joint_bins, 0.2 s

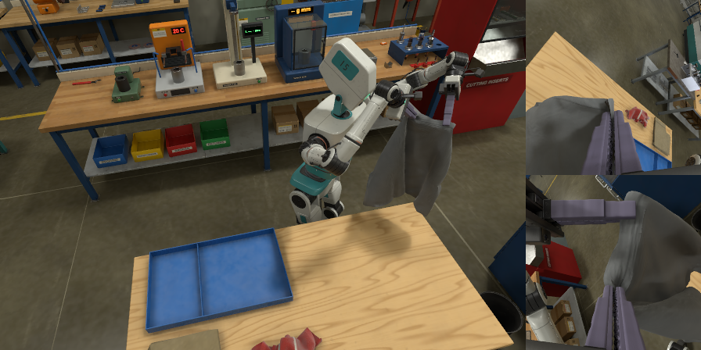R joints 129 36 -63 86 -56 88 -107, 387 -41 622, 29 69 -67, 12 -72 -69, 4. L joints 125 19 -71 58 122 -82 56, 513 -26 622, 27 -74 -62, -12 -66 74, 4. Torso joints 396. Base. Camera 601 -1246 1386, -46 54 -70, 79 61 -4

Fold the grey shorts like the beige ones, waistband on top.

128 128 128 128 128 128 128 0 128 128 128 128 128 128 128 6 128 128 128 103
